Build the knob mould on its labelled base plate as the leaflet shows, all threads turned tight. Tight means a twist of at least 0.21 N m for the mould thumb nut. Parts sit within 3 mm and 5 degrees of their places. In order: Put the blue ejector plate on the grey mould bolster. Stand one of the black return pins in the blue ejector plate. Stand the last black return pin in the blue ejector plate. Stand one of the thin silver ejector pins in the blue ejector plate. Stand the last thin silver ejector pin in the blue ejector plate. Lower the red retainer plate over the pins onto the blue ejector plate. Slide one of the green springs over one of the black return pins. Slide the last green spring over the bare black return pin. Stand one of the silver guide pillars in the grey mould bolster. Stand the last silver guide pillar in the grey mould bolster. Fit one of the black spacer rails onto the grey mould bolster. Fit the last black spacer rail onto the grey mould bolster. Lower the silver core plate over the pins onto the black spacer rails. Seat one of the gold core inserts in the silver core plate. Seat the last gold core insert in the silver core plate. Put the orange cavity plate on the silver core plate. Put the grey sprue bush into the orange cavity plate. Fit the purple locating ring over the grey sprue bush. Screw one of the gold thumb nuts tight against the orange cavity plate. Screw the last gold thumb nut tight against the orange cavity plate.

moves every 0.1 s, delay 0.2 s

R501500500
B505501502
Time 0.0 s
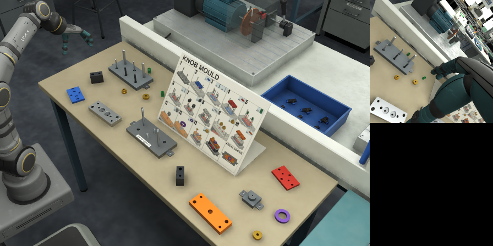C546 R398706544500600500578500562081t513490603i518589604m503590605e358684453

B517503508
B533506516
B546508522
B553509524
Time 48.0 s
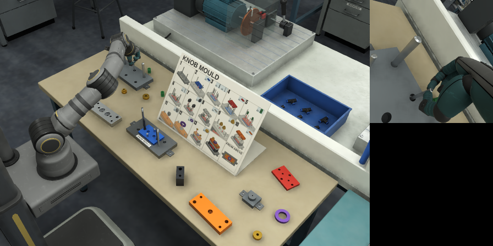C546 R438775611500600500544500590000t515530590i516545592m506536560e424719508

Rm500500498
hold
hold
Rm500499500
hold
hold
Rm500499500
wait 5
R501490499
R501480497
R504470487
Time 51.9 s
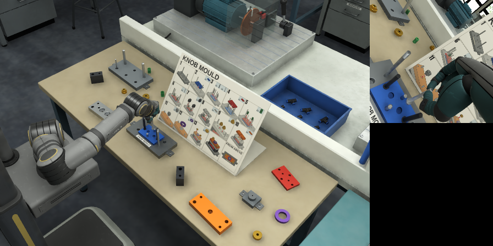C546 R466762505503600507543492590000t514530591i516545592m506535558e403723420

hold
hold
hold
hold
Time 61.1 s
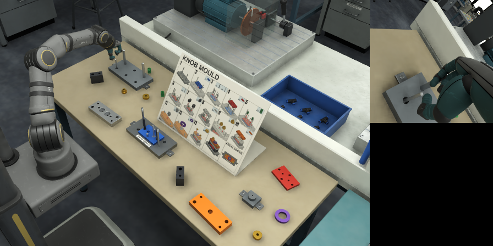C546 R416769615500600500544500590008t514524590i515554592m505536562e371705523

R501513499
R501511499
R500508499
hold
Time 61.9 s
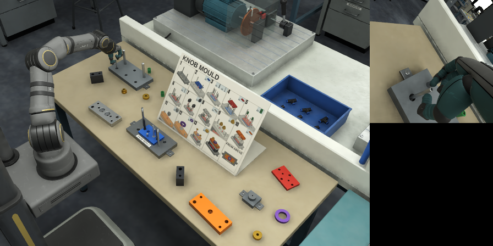C546 R416774615500600500544500590008t514524590i515554592m505536562e371706524

Rt500502501i500497500
Rt501504501i501495500
Ri501495500
Rt500503500i500495500
Ri500495500
Rt500502500i501495500
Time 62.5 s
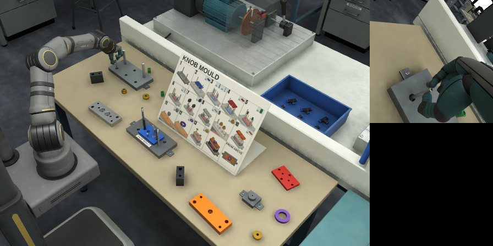C546 R416774615500600500544500590003t515528591i515550592m505536562e371706524

Rt500503500i501495500
Rt500504499i501495499
Rt500501499i500498499
Rt500501498i500498498m500500498
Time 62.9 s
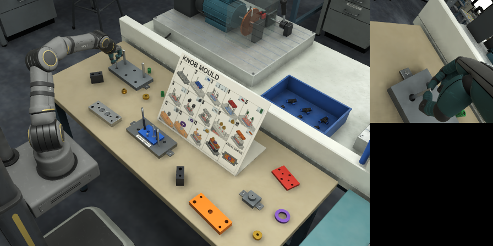C546 R416774615500600500544500590000t515530591i516545593m505536562e371706524

hold
Rt501503498i501497498m500500497
Rt501503499
hold
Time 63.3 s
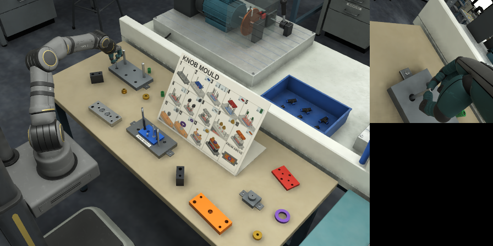C546 R416774615500600500544500590000t514529590i516545592m505536561e371706524

Rm500500498
hold
Ri500498499
Rt500501500i500499500m500500501
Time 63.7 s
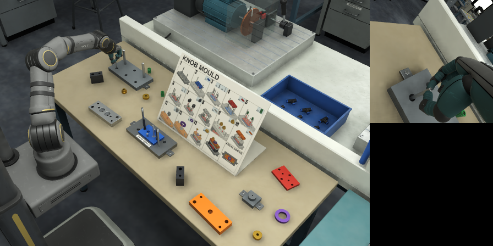C546 R416774615500600500544500590000t515530590i517544592m505536558e371706524

Rt500499500i500501500
Rt500498500
Rt500498500i500502500
Rt500497500i500503500
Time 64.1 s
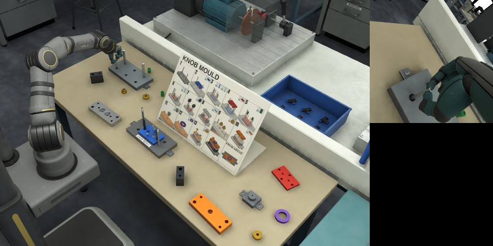C546 R416774615500600500544500590000t515528591i516546592m505536559e371706524

Rt500495500i500507500m500500501
Rt500497500i499507500m500500502
Rt500499500m500500503
hold
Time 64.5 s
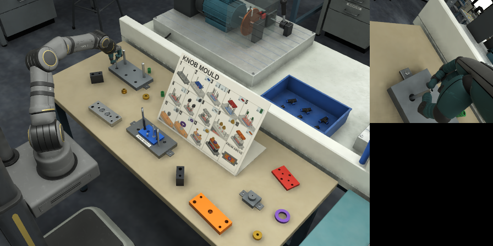C546 R416774615500600500544500590005t515525590i516550592m505536559e371706524

R500499499i499501500
R500498499
R500497499
R500498500
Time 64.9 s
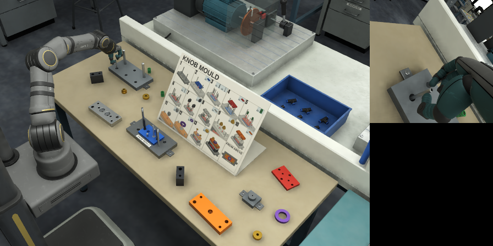C546 R416774615500600500544500590007t515525590i515554592m505536562e371706524

R500500500
hold
R501501499
hold
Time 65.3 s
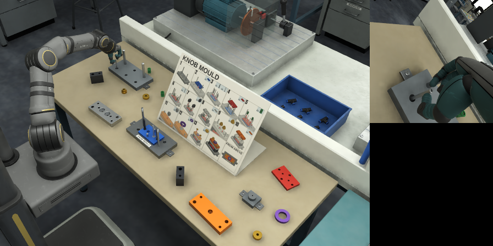C546 R416774615500600500544500590007t515525590i515554592m505536562e371706524

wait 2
Rt500505500i500495500
hold
Rt500504500i501495500
Ri501494500
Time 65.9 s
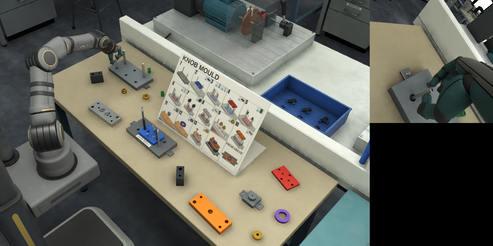C546 R416774615500600500544500590005t515527590i515552592m505536562e371706524

Rt500502500i501495500
Ri500495499
Rt500499500i500499499
Rt500501499i500498498m500500499
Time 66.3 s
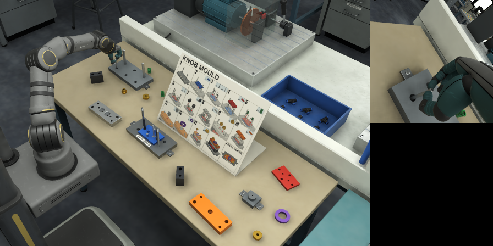C546 R416774615500600500544500590000t515530591i516546592m505536562e371706524

Rm500500498
Rt500503499i500497499
Rm500500498
Rm500500498
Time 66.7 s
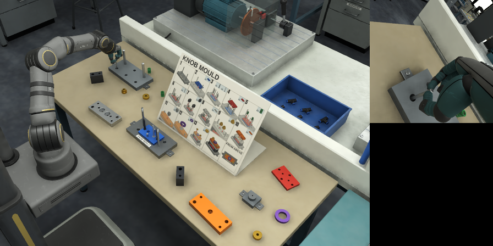C546 R416774615500600500544500590000t515530590i516545591m505536561e371706524

Rm500500498
hold
Rt500501499i500499499
Rt500500499i500499500m500500501
Rt500499500i500501500
Rt500498500i500502500
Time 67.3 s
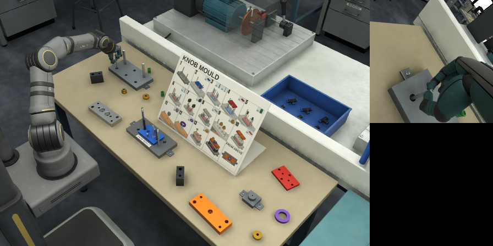C546 R416774615500600500544500590000t514530590i516545592m505536558e371706524

Rt500497500i500503500
Rt500497500i499503500
Rt500496500i499507500m500500501
Rt500498500m500500502
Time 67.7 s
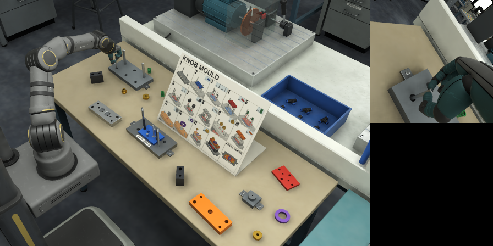C546 R416774615500600500544500590002t514527590i516547592m505536559e371706524

hold
Rm500500502
hold
R502497499
hold
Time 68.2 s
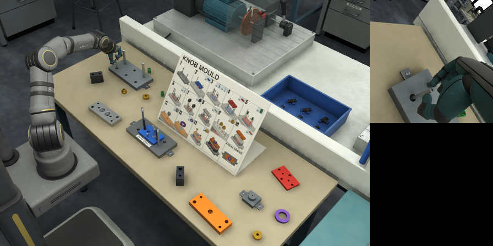C546 R416774615500600500544500590007t514525590i515554592m505536562e371706524

R502499499
R501501500
hold
hold
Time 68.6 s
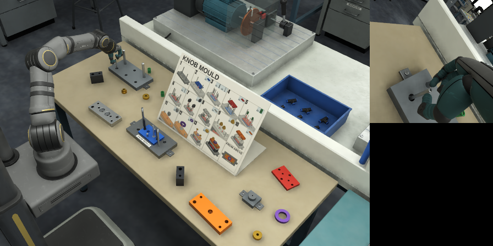C546 R416774615500600500544500590007t514525590i515554592m505536562e371706524

R501500499
Rm500500501
hold
Rt501505500i501495500
hold
Ri500495500
Rt500502500i500495500
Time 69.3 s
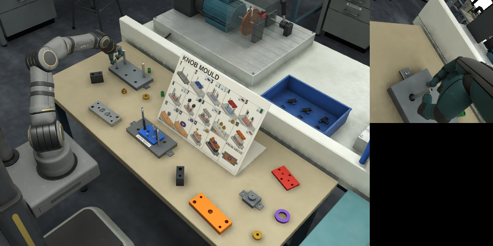C546 R416774615500600500544500590005t514527590i515552592m505536563e371706524

Rt500501500i501495500
Rt500502500i501495499
Rt500498500i500499499
Rt500501499i500498498m500500499
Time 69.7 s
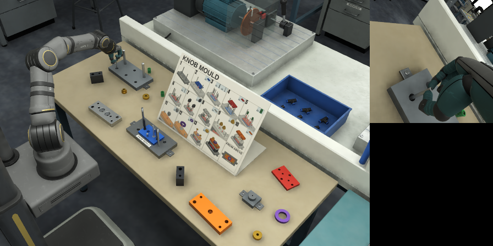C546 R416774615500600500544500590000t515530590i515547592m505536563e371706524

Rm500500498
Rt500503498i500498499m500500497
Rt500503499m500500497
hold
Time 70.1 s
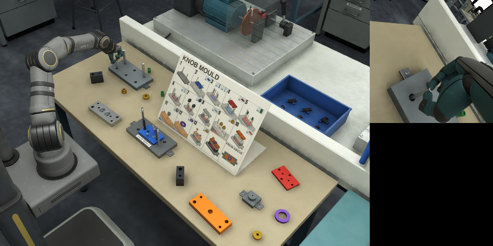C546 R416774615500600500544500590000t515529590i516545591m506536561e371706524

Rm500500498
hold
Rm500499500
Rm500499500
hold
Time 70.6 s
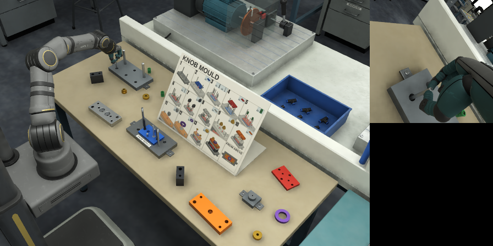C546 R416774615500600500544500590000t515530590i516545591m506535559e371706524

Rm500499500
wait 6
R501489499e496500499
R501478497
R505465487500502500500
R511458475500505499500
R517457461500507499500
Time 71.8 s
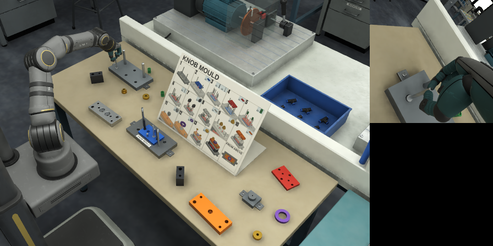C546 R417768614500600500544500590000t515530590i516545591m506535559e370705522

R520460453500509499500
R522465448500510499500
R524468445500511499500
R525471443500511500500e500477457
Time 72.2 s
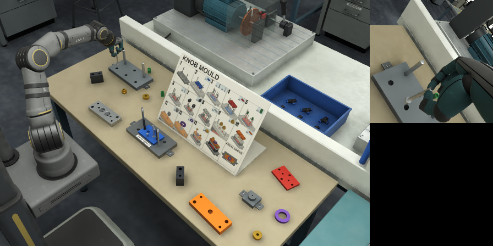C546 R422755601501600501552499586000t515530590i516545591m506535559e369697513

R525473442500511500500e503480455
R524476443500511500500e504483455
R524481444500511499500e500489460
R525485443499511500500e488495472
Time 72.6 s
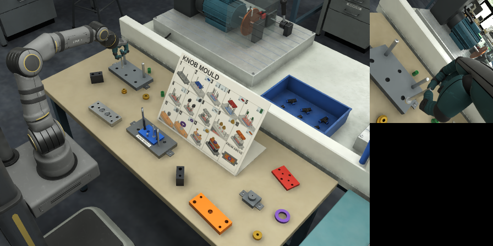C546 R432743578502600502564497577000t515530590i516545591m506535559e369687493

R525486441499511500500e477500483
R525485439500511499500e472503490
R525487438501512499500
R526492438501512499500e477506500
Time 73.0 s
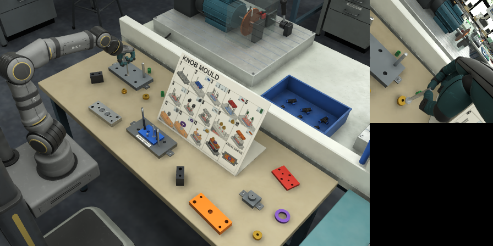C546 R441738557503600502574496568000t515530590i516545591m506535559e363686485

R527496438500512500500e481507508
R527503438500512499500e485508515
R527509439500512499500e491507518
R525520442500511499500e498505519
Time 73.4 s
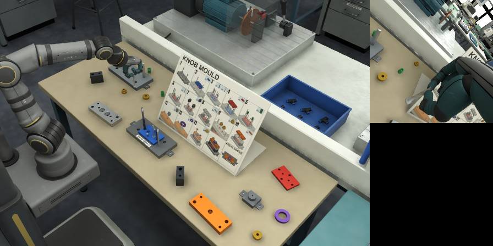C546 R450736535504600503583495556000t515530590i516545591m506535559e356688486

R523530447500510500500e505503519
R519542456500509500500e511501517
R515551466500507499500e516499512
R510551478500504499500e518496502
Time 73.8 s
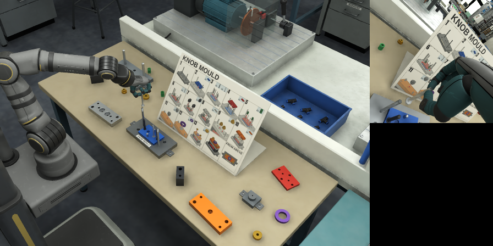C546 R457744517505600503589494546000t515530590i516545591m506535559e356689491

R505545488500502499500e518494495
R502532495500501499500e513495495
R501519499e508497498
R501509500e503500501
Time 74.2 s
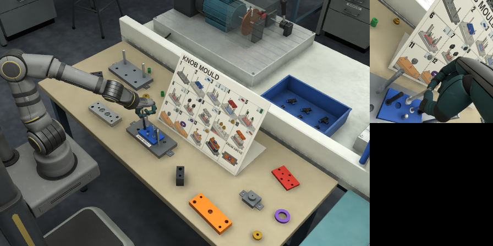C546 R461763509506600503591493541000t515530590i516545592m506535559e364687492

Re501500501
hold
hold
hold
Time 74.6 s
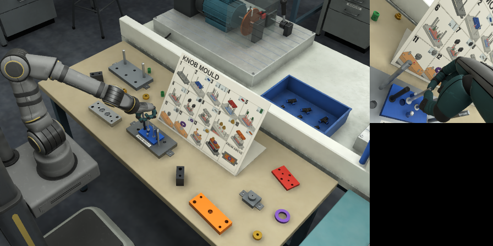C546 R461765509507600503591493541000t515530590i516545591m506535559e365687493

hold
hold
R500500501
hold
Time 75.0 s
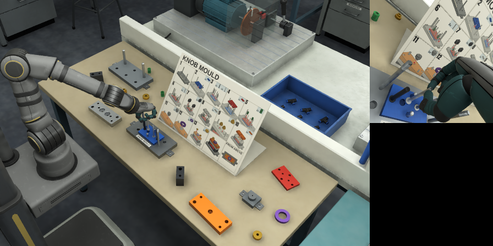C546 R461765509507600503591493541000t515530590i516545592m506535559e365687493

hold
hold
R501503501
R500506501
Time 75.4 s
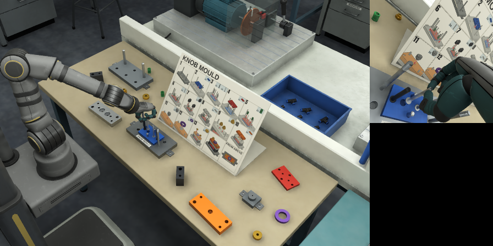C546 R461765510507600503591493541000t515530590i516545592m506535559e364687493

R500507501
R500506500
R501505500
R501504500
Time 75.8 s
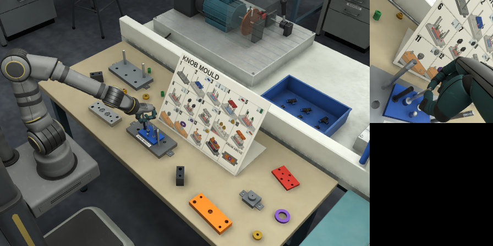C546 R460767510507600503591493541000t515530590i516545592m506535559e366687492

R501504500
R501504500
hold
hold
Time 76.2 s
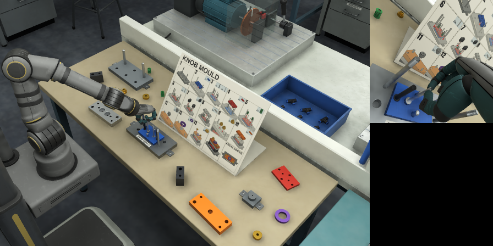C546 R460769510506600503591493541000t515530590i516545592m506535559e366686491

hold
R500501500501500500500
R500502499502500500500
hold
hold
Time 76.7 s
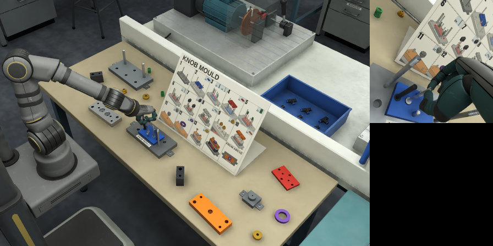C546 R461769510507600503591493541000t515530590i516545592m506535559e367686490

hold
Rm500499500
Rt500501500i500499500
Rt500499500i500501500m500501500
Rt500498500i500502500m500501500
R501500500t500497500i500502500
Rt500497500i500503500
Rt500494500i499507500m500500501
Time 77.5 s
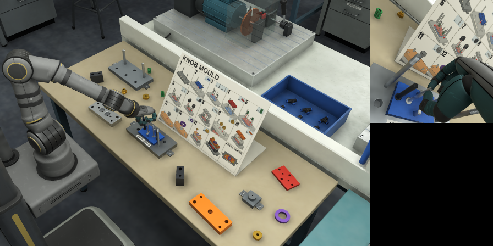C546 R460770510507600505591492541000t515529590i516546592m506535559e368686489

Rt499490500i498512499m500501502
Rt499486501i498516500m500501503
Rt498483504i498518502
Rt499484509i499519508
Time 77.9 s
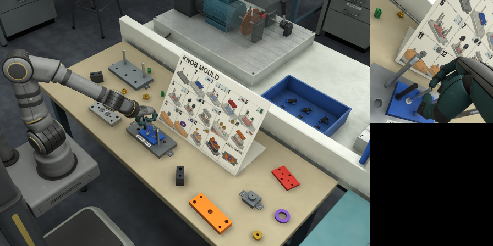C546 R461770510507600505591492541011t514521590i514555591m506535560e368686489

Rt499484512i499518513
Rt502485510i500512511
Rt500491506
Ri501502501
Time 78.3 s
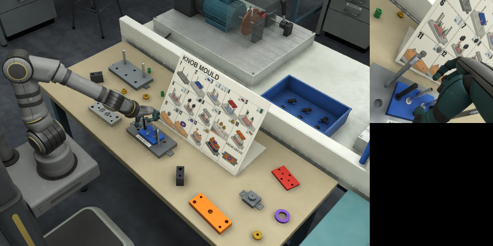C546 R461770510507600505591492541039t513504599i513577600m506536562e368686489

Ri500501500
Rm499501501
Rt500499500
R501498500
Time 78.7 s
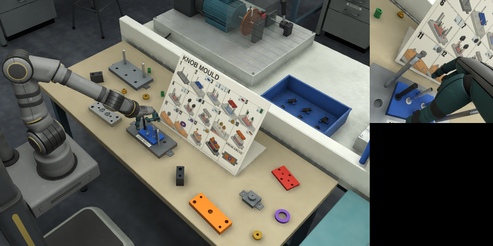C546 R461770510507600505591492541052t513495605i513583605m506536562e368686489

R501490500
R502482500
R509480497499499501500
R518482493499499502500
R533485488498499503500
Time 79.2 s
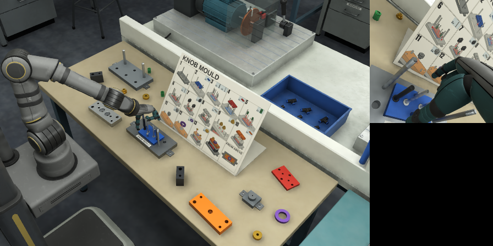C546 R461766510507600505591492541053t513494605i513583605m505537563e365687492

R545486484498499503500
R549488483498498503500
R547487483e550497435
R544487484499498500500e545504433
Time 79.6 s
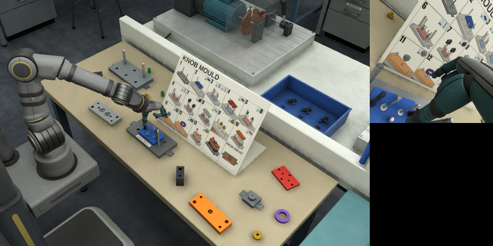C546 R473761505502600502590497543053t513494605i513583605m505537563e380684484

R540492486498499500500
R532499489498499501500
R518502494498500501500
R507501497
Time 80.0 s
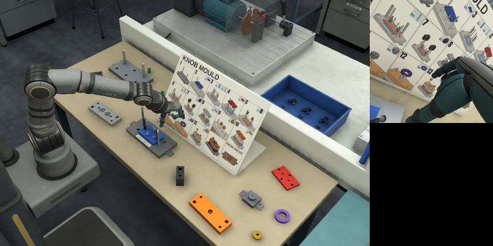C546 R488757500501600501589499545053t513494605i513583605m505537563e395687465

hold
hold
hold
B500498500
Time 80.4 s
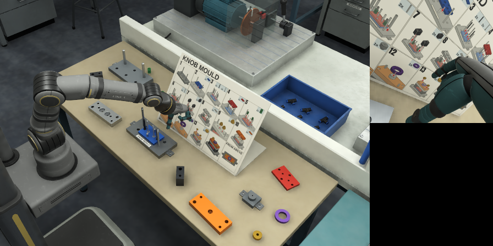C546 R491757498500600500589500545053t513494605i513583605m505537563e397687464

B500492500
B500481500
B500470500
B500459500
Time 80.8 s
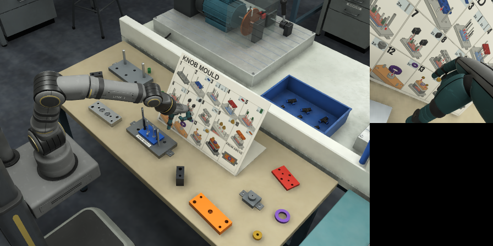C546 R492757497500600500589500545053t513494605i513583605m505537563e397687463

B500449500
B500441500
B500436499
R501500500 B500433499
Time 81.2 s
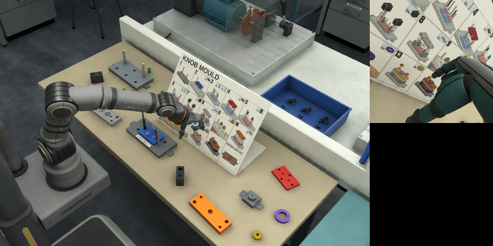C546 R507757482500600500589500545053t513494605i513583605m505537563e413687447

B500431500
B500430500
B500433499
B500437499
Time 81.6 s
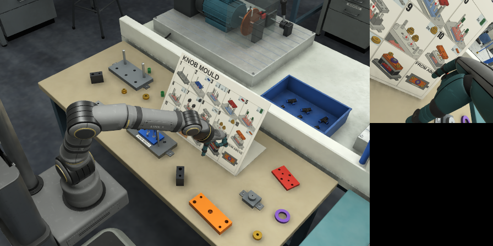C546 R527757461500600500589500545053t513494605i513583605m505537563e433687427

B500444500
B500452500
B500461500
B500472500
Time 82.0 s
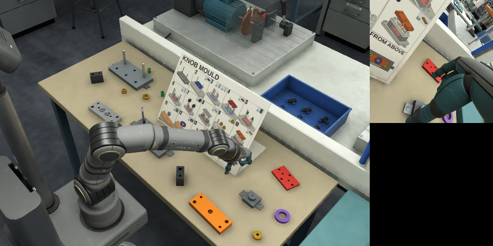C546 R544757444500600500590500544053t513494605i513583605m505537563e449687410

B500483500
hold
hold
hold
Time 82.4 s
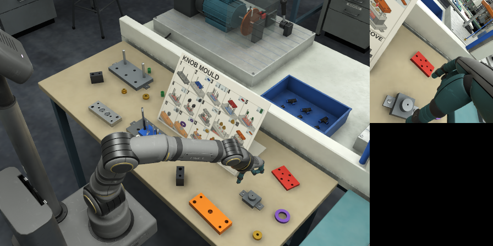C546 R549757438500600500590500544053t513494605i513583605m505537563e455687404

hold
hold
R512502506
R524505513
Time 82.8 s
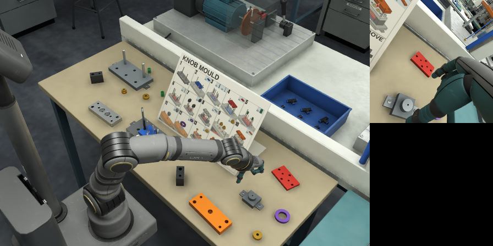C546 R549757438500600500590500544053t513494605i513583605m505537563e455687404

R540512522500499500500
R548519526e556532494
R553524529e561542496
R554527529e560550502
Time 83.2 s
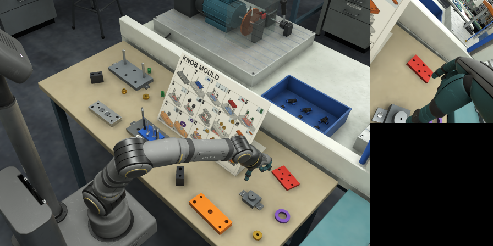C546 R561760444500600500589500545053t513494605i513583605m505537563e469694402

R553529529500500499500e555556511
R550532527e548558519
R540533521e536552520
R528531515
